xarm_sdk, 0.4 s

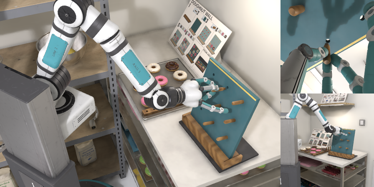R 382 -521 308, 83 -51 -23, 20 -13 97, 7, tips 0 -11 146, 89 -29 145, 6 9 146, -7 10 146, -90 -29 145. Base. Camera -563 -835 1146, 62 43 -66, 54 -84 -3
arm.set_servo_cartesian([382.5, -521.0, 308.0, 103.5, -0.4, 58.6])
arm.set_gripper_position(39)
arm.move_thumb(0.0, -11.0, 145.7)
arm.move_index(88.9, -28.8, 145.4)
arm.move_middle(6.5, 9.2, 146.2)
arm.move_ring(-7.4, 10.3, 146.1)
arm.move_little(-89.8, -29.2, 144.5)
base.move(0.0, 0.0, 0.0)

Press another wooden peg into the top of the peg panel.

arm.set_servo_cartesian([393.3, -523.1, 306.0, 103.5, -0.4, 59.3])
arm.set_gripper_position(104)
arm.move_thumb(0.0, 19.0, 121.7)
arm.move_index(89.6, -29.2, 144.6)
arm.move_middle(-10.5, -14.7, 124.2)
arm.move_ring(9.7, -13.6, 124.1)
arm.move_little(-89.9, -29.4, 144.5)
base.move(0.0, -0.1, 0.0)
